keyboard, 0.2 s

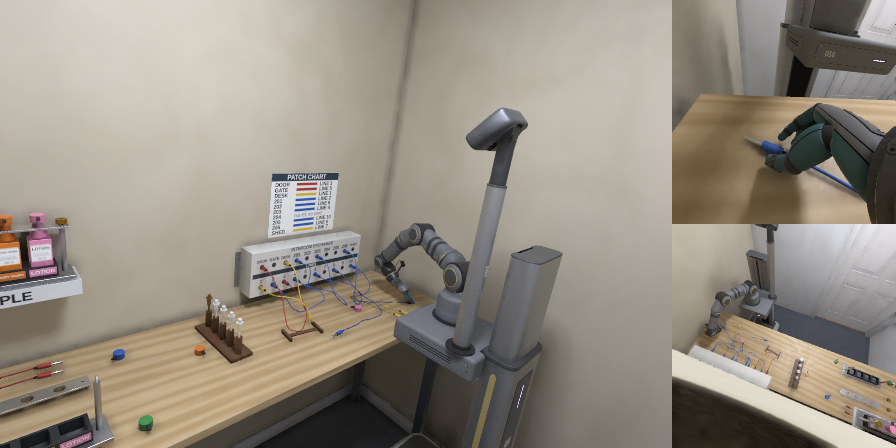R 426 756 1598, 57 82 11, 20 0 -98, 15, tips 13 20 105, 13 58 105, 5 36 62. Base. Camera 777, 3 26 96, 99 -11 0

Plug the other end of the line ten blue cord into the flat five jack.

> d2 f5
